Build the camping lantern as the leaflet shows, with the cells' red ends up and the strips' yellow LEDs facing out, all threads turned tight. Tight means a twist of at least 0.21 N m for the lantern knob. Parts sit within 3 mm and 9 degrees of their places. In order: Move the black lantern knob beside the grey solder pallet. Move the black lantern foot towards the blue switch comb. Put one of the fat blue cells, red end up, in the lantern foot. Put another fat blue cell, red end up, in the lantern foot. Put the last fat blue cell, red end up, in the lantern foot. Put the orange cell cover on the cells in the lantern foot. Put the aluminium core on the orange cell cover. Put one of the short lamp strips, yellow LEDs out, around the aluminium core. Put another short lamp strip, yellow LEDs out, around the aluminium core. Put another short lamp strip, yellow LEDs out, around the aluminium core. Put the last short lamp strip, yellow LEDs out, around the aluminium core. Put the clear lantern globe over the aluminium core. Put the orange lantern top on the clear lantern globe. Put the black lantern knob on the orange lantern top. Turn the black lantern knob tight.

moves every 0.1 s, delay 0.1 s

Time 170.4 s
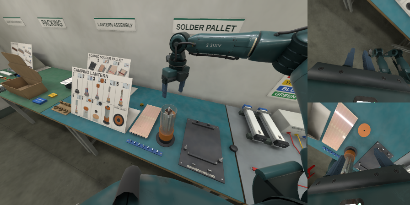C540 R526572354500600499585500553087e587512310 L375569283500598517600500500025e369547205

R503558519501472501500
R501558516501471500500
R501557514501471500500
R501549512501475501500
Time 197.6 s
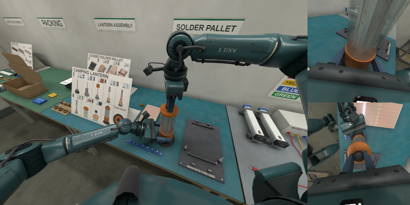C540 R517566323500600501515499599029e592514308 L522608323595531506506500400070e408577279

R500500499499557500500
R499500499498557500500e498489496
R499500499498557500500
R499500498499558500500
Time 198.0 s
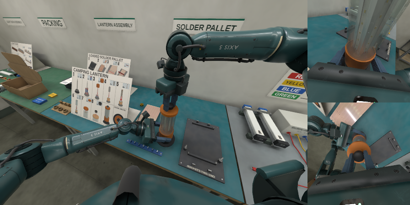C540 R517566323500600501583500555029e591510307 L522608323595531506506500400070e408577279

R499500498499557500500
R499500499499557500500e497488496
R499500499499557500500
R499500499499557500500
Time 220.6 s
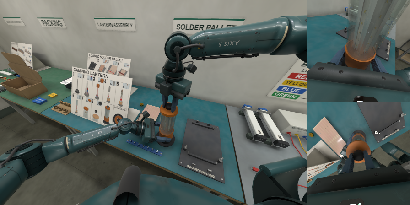C540 R517567323500600500573500432028e590504305 L522608323595531505505500400070e408577279

R501499500500501500515 L500500500500498500524
hold
R500500500500501500500
hold
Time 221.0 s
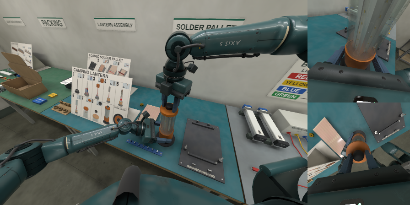C540 R517567323500600500573500432042e590504304 L522608323595531506506500400084e408577279

hold
hold
R500494500 L493498499
R500483500 L480496499500501500500
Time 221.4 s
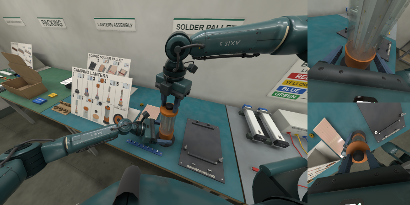C540 R517567323500600500572500431043e590504304 L522608323595531506507500400094e408577279

R501472498500499500500 L469494498
R503464497 L463493498500501500500
R515466492 L461493491
R532476483e530495478 L461493478e467491473
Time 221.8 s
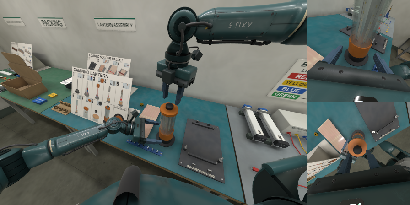C540 R518554322500600501573500432043e591500302 L509606322595532506506500400094e400575274

R546485476 L461490466e463487466
R549488475 L460484461e462483461
R548489476 L458478464e464479458
R546489477 L456473469e468476456
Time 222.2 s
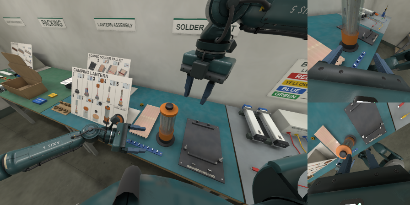C540 R537547313500600501573501431043e606501291 L491600308595532506506500400094e384570260

R539491480 L461474476500501499500e475477461
R529494485500499499500 L470480483
R517497491 L482488490
R507499496
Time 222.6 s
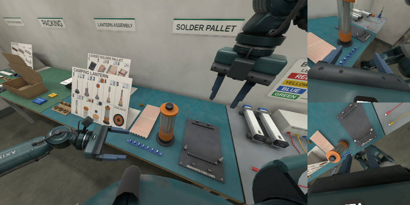C540 R552544305500600501573501432043e619509280 L476591299595532506506501400094e373560244

L499499499
hold
hold
hold
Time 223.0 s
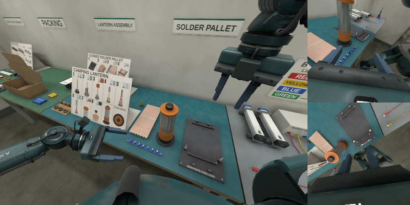C540 R552544304500600501573500432043e620510278 L475590299595531505505500400094e372559242

hold
hold
hold
hold
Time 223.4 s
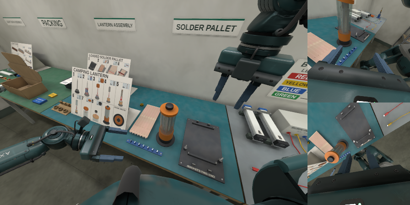C540 R552544304500600500573500432043e620510279 L475590299595531505505500400094e372559242

hold
hold
hold
hold
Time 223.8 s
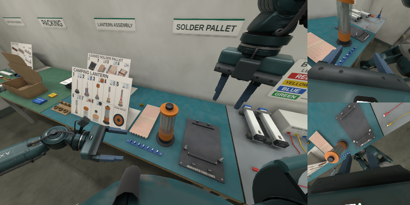C540 R552544304500600500573500432043e620510279 L475590299595531505505500400094e372559242

done
